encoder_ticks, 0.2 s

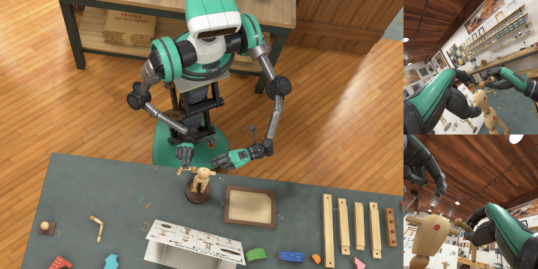R joints -7 24 -22 116 -102 -68 109, 463 -290 1177, 86 -51 -6, -6 -21 97, 10, tips 16 33 125, 23 59 126, 6 57 125, -10 43 56, -22 41 51. L joints 72 11 -66 60 -45 55 119, 508 -162 1212, -18 -66 -73, -8 75 -65, 62, tips 15 -8 124, 24 -85 125, 6 -85 126, -10 -41 66, -22 -39 60. Torso joints 407. Base. Camera 1040 -686 2926, -36 27 -90, 42 90 11
1967,2326,1802,3370,883,1277,3286,10,16,33,125,23,59,126,6,57,125,-10,43,56,-22,41,51,2870,2172,1298,2732,1533,2672,3400,62,15,-8,124,24,-85,125,6,-85,126,-10,-41,66,-22,-39,60,407,0,0,2048

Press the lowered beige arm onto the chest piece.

1967,2326,1803,3372,885,1279,3283,0,16,46,121,23,52,123,6,51,122,-10,43,55,-21,41,51,2870,2171,1298,2731,1533,2672,3400,62,15,-8,124,24,-85,126,6,-86,126,-10,-41,65,-21,-39,59,407,0,0,2048
